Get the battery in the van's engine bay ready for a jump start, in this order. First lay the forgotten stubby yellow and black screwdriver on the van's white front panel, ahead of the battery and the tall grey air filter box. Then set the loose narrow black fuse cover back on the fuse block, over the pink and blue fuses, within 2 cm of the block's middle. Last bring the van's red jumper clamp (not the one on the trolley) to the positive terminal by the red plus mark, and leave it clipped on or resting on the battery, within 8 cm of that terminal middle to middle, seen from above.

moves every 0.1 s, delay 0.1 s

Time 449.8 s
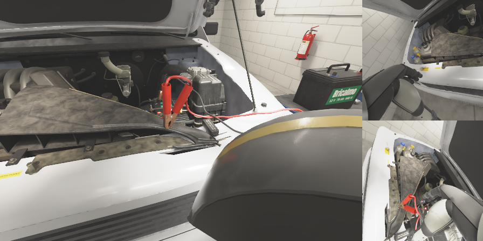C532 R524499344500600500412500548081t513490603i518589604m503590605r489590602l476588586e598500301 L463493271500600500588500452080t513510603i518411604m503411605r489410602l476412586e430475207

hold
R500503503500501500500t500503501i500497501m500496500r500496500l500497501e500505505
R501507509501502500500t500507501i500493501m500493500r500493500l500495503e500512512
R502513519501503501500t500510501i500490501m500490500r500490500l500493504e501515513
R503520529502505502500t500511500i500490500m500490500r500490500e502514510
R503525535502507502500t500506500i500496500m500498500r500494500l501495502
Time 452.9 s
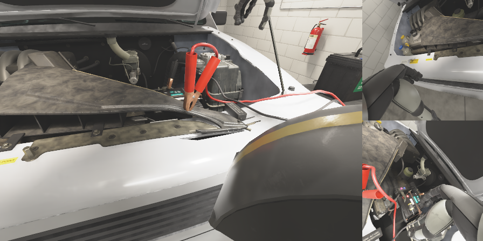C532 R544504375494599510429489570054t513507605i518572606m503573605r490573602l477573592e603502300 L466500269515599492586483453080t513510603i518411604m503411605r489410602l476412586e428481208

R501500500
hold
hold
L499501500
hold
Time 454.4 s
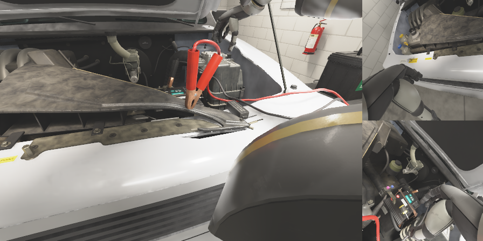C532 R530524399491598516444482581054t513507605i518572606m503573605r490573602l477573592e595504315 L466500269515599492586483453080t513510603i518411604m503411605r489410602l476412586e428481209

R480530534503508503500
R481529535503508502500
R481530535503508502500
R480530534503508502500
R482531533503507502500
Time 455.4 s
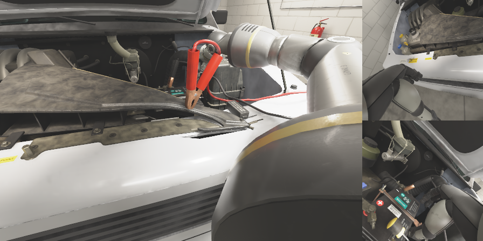C532 R512560433490596525464473590054t513507605i518572606m503573605r490573602l477573592e573524339 L466500269515599492586483453080t513510603i518411604m503411605r489410602l476412586e428481208

R497515509
hold
hold
hold
hold
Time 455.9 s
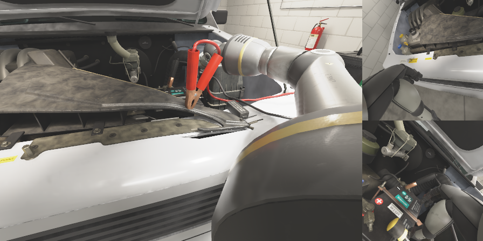C532 R511564436490596525464473589054t513507605i518572606m503573605r490573602l477573592e571527341 L466500269515599492586483453080t513510603i518411604m503411605r489410602l476412586e428481209

R499506501500502500500
R499512502501505500500
R497521503501508500500
R496528504500510500500
R497531504500510500500
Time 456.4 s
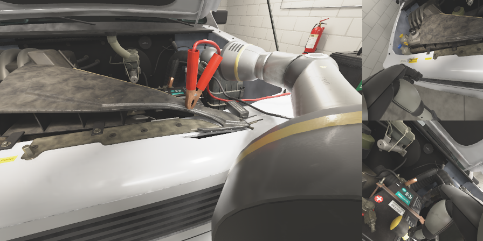C532 R510573437492596527475472593054t513507605i518572606m503573605r490573602l477573592e569532342 L466500269515599492586483453080t513510603i518411604m503411605r489410602l476412586e428481209

R498530504500509499500
R499526502500506499500
R499521501
R500514500
R500509500
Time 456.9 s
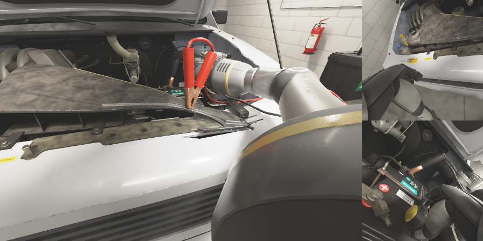C532 R510586438496596527483472595054t513507605i518572606m503573605r490573602l477573592e565538344 L466500269515599492586483453080t513510603i518411604m503411605r489410602l476412586e428481208

R500504500
hold
hold
hold
hold
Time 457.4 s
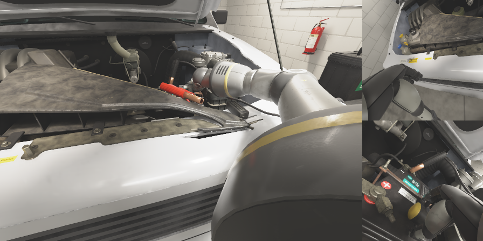C532 R510587438496596527483472595054t513507605i518572606m503573605r490573602l477573592e565538344 L466500269515599492586483453080t513510603i518411604m503411605r489410602l476412586e428481208

hold
hold
hold
hold
hold
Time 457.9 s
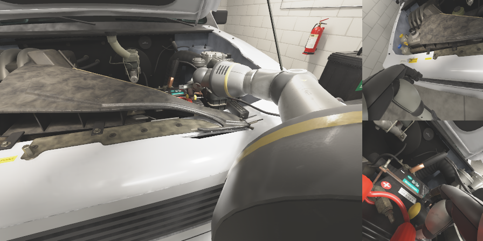C532 R510587438496596527483472595053t513507605i518572606m503573605r490573602l477573592e565538344 L466500269515599491586483453080t513510603i518411604m503411605r489410602l476412586e428481208

Rt500499500
Rt500503500i500499500m500497500r500497500l500499500
Rt500505500i500496500m500495500r500495500l500497500
Rm500495500r500495500l499498499
Rt500504500i500496500m500495500r500495500l499501499
Rt500504500i500496500m500495500r500495500
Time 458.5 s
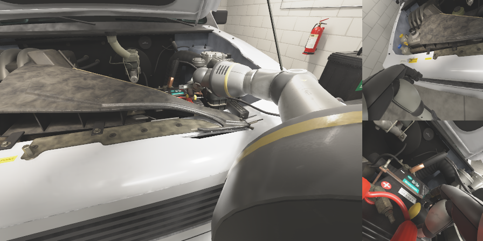C532 R510587438496596527483473595044t513511605i518568606m503567605r490567602l477570592e565538344 L466500269515599492586483453080t513510603i518411604m503411605r489410602l476412586e428481208

Rt500504500i500495500m500495500r500495500l500498499
Rt500504500i500495500m500495500r500495500
Rt500504500i500494500m500495500r500495500l500496500
Rt500504500i500494500m500495500r500495500l500495500
Rt500499500i500494500m500499500r500495500l500495500
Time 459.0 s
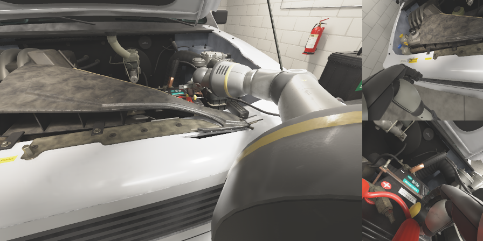C532 R510587438496596527483472595033t513515605i518561606m503561606r490559602l477565592e565538344 L466500269515599492586483453080t513510603i518411604m503411605r489410602l476412586e428481208

Rt500507499i500496499m500499499r500496500l500493500
Rt501517496i500493498m500497499l500493500
Rt502525493i500490497m500494498r500497499
Rr500496499
R500497500i499487497m500492498l500498500
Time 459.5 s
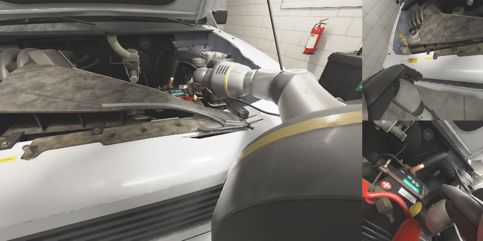C532 R510587438496596527483472595030t514518604i518560605m503560605r489557602l477557592e565538344 L466500269515599492586483453080t513510603i518411604m503411605r489410602l476412586e428481208

R500490500
R501480500t500522494
R503468499500498500500
R506463496500495500500
R509466491500491501500
